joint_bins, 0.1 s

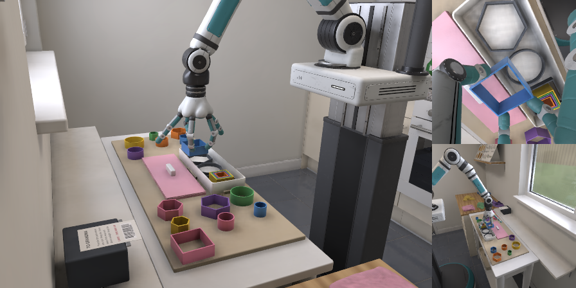R joints 7 38 114 -1 28 -99, 532 -62 111, 0 -1 -100, -4 100 -1, 69, tips 0 -42 147, 107 -35 133, 25 35 147, -25 35 147, -107 -35 134. Torso joints 776. Base. Camera 931 947 496, -40 -85 -34, -91 41 2

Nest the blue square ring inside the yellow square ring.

118 125 134 129 124 139 88 128 128 128 128 128 128 128 128 128 128 128 128 128 128 128 128 128 128 128
